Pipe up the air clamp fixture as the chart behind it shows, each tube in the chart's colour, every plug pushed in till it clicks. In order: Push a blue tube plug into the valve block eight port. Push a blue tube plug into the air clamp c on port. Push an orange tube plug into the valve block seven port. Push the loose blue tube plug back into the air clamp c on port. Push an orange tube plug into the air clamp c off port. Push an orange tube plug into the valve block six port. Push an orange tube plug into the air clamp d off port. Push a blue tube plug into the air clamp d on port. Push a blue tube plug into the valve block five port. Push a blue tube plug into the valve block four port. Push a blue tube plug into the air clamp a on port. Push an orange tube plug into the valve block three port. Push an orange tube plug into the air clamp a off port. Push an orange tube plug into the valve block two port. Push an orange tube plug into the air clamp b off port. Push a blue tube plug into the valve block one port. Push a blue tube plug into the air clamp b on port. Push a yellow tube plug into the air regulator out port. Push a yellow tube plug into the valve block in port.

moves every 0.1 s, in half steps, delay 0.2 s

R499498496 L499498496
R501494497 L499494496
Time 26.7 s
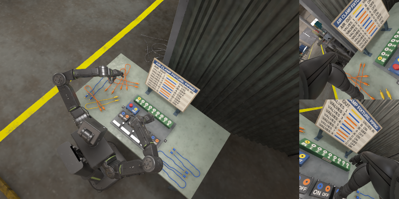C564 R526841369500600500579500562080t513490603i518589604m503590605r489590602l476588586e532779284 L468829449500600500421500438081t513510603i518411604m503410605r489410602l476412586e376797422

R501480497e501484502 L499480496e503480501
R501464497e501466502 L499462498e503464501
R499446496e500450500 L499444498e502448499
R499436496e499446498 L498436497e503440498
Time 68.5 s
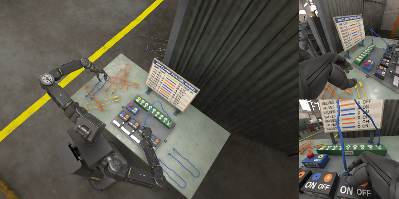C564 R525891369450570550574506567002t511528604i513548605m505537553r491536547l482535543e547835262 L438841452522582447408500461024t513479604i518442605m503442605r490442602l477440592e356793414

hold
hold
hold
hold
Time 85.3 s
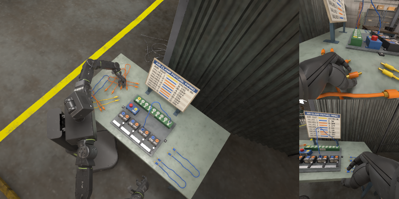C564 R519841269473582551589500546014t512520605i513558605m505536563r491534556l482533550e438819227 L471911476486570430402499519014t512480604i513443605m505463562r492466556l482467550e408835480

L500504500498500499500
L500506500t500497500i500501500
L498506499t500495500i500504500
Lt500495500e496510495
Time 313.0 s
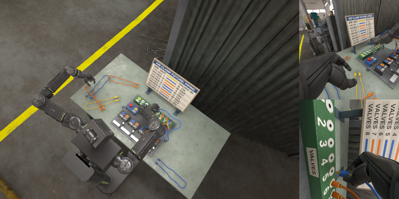C564 R556888409568569477532500595002t512529604i513549605m505538552r491536547l482535543e544808344 L418841441535582454420500440014t512479604i513442605m505464562r491466555l482467550e344817386

hold
hold
hold
hold
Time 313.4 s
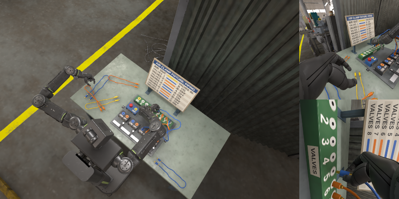C564 R557889409569569478530500595002t513529604i513549605m505538552r491536547l482535543e544809343 L417841441535582454420500440014t512479604i513442605m505464562r491466555l482467550e344817386

hold
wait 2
R501506496
R503512497e504520498
R503514497e505524494
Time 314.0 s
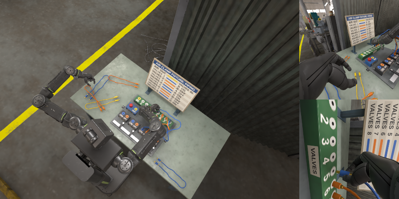C564 R557889409569569478530500595002t513529604i513549605m505538552r491536547l482535543e544809343 L417841441535582454420500440014t512479604i513442605m505464562r491466555l482467550e344817386

R503510497e507528496
R501508496e507522493 Le500500500
R501506496e508522491
R500506497e504522496
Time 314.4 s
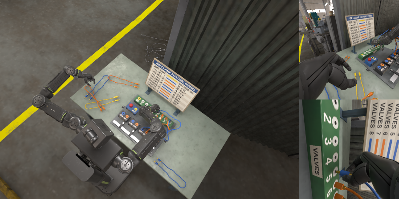C564 R557891409569569478531500595002t513529604i513549605m505538552r491536547l482535543e545812342 L417841441535582454420500440014t512479604i513442605m505464562r491466555l482467550e344817386

R500508497e503524497
hold
R500502497
hold
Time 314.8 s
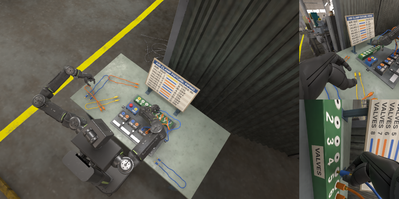C564 R557892409569569478531500595002t513529604i513549605m505538552r491536547l482535543e546815341 L417841441535582454420500440014t512479604i513442605m505464562r491466555l482467550e344817386

Rt503528487
hold
hold
R500500494501500501500
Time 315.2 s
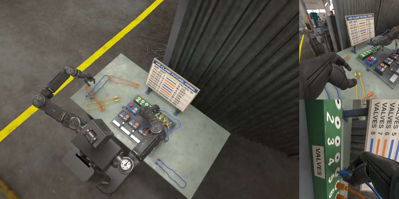C564 R557892409569569478531500595002t512529604i513550605m505538552r491536547l482535543e547816341 L417841441535582454420500440014t512479604i513442605m505464562r491466555l482467550e344818386

R500502494502500504500
R500506494
R498512496i506472486
R498518496501500501500
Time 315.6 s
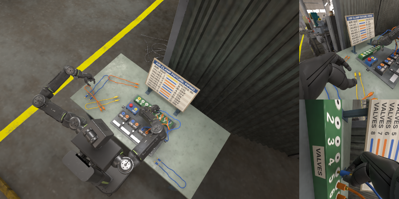C564 R557892409568570479530499595002t512529604i513550605m505538552r491536547l482535543e547816340 L417841441535582454420500440014t512479604i513442605m505464562r491466555l482467550e344818386

R498522496
R500522494
R500524494
R501522493
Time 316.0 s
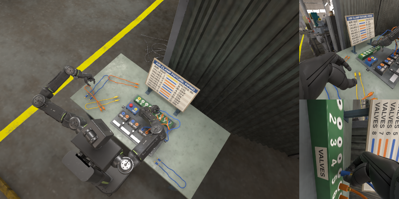C564 R557894409568570479531499595002t510530604i513550606m505538552r491536547l482535543e547817340 L417841441535582454420500440014t512479604i513442605m505464562r491466555l482467550e344818386

hold
Rt508526488i506471485
hold
hold
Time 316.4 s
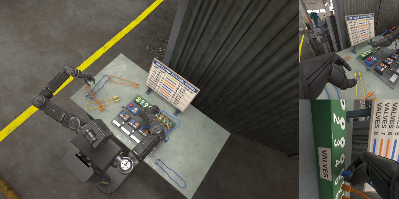C564 R557896409568570480530498595002t508530604i513551606m505538552r491536547l482535543e547819341 L417841441535582454420500440014t512479604i513442605m505464562r491466555l482467550e344818386

R503500497
R503492497
R503490497t509526488
hold
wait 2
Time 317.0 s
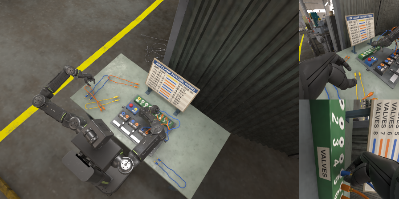C564 R557895409568571479530499595002t510530604i513550606m505538552r491536547l482535543e547818340 L417841441535582454420500440014t512479604i513442605m505464562r491466555l482467550e344818386

hold
hold
R500498497t502515495i502485494
Rt499500500i500500501
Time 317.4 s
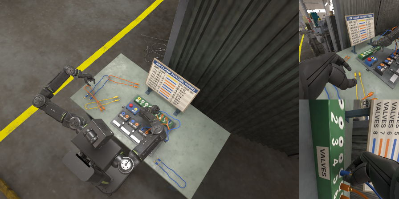C564 R557895409568571479530499595002t513529604i513550606m505538552r491536547l482535543e547818340 L417841441535582454420500440014t512479604i513442605m505464562r491466555l482467550e344818386

R496494499t500499500i500501500
R489486500t500499500i500501500
R480476503t500499499i500501499
R469464507t500498499i500502499
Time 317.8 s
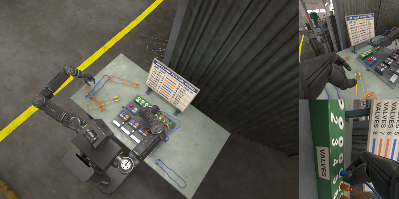C564 R557895409568571479530499595005t512527605i513552607m505538552r491536547l482535543e547818340 L417841441535582454420500440014t512479604i513442605m505464562r491466555l482467550e344818386

R452434510t500493500i499507500m500499504r500499503l500500501e486460515
R437404509500500503500t500494500m500500504l501498503e486440515 Le500498500
R423384488503500511500i500504500m500499503r500498506l501498504e493406502
R418382461505498521500m500498504r500500503l500499502e501382484 Le501496501
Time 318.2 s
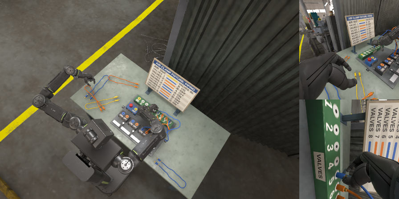C564 R552889410568571479530499595009t512524604i513554605m505538553r491536548l481535543e546815341 L417841441535582454420500440014t512479604i513442605m505464562r491466555l482467550e344818386

R416390432508496529500m500499504r500500503l500500501e509368464
R418398412510496537500m500500502l500500501e511364447
R419406399510496542500m500500502r500500502e505360433
R419410393510496545500m500500502l500500501e503368421
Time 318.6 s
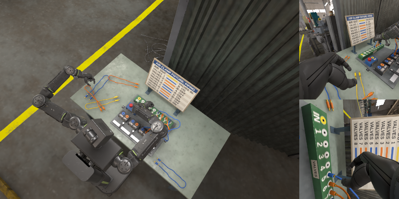C564 R539871407561577483529499596014t512521604i513558605m505536559r491535552l482533547e546797340 L417841441535582454420500440014t512479604i513442605m505464562r491466555l482467550e344817386

R419414391510496545500l500500501e513394408
R422416390508496544500m500500502r500500501l500500501e524426402
R429424400507494539500l501500501e530452404
R438434414505496535500r500499501l501500501e529468417
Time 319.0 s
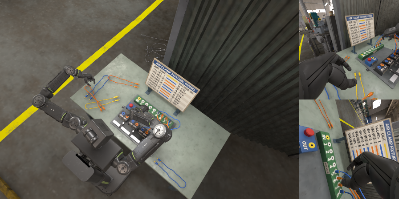C564 R525856391542590491526498597014t512520604i513559605m505536561r491535554l482533548e548776327 L417841441535582454420500440014t512479604i513442605m505464562r491466555l482467550e344817386

R451450432504496528500e521480434
R465462450503498523500m500501500l500500501e514486450
R478478468500498514500e510494469
R488488483
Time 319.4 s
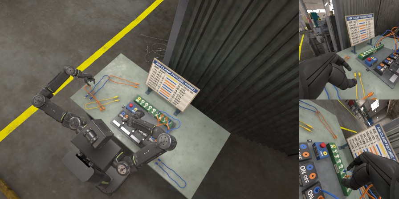C564 R513845377523597496523499597014t512520604i513559605m505536562r491534555l482533549e552769313 L418841441535582454420500440014t512479604i513442605m505464562r491466555l482467550e344817386

hold
hold
hold
B500500496
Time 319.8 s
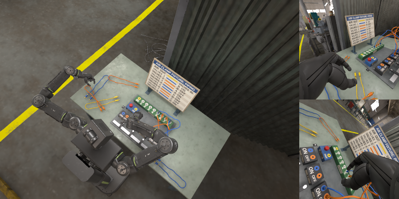C564 R510842373517598496522500598015t512520604i513559605m505537562r491534556l482533550e553768309 L417841441535582454420500440014t512479604i513442605m505464562r491466555l482467550e344817386

B499501486
B498501471
B497502455
B496503443
